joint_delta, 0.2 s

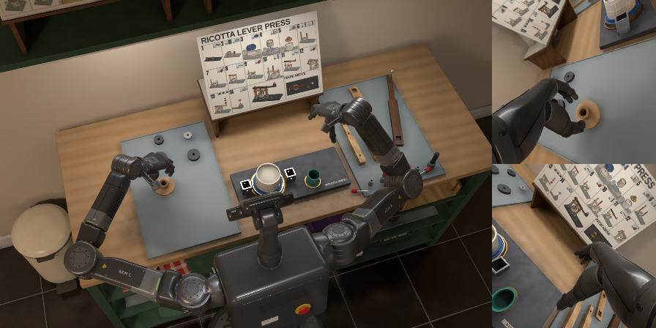R joints 76 66 -22 110 80 -99 17, 486 -357 182, 0 1 -100, 97 26 0, 96, tips 15 -12 123, 21 106 124, 4 106 125, -13 107 122, -28 104 102. L joints 104 57 -82 99 104 -64 -19, 543 200 75, 0 0 -100, -50 87 0, 46, tips 15 -16 124, 24 -77 126, 6 -78 126, -10 -40 66, -21 -40 59. Torso joints 146. Base. Camera -415 263 1708, 48 -18 -86, -34 -94 1

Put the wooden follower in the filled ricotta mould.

Rt500500500i500500500m500500500r500500500l500500500 L489502498501493509496500t500500500i500501500r500500500l499500499 B500500500
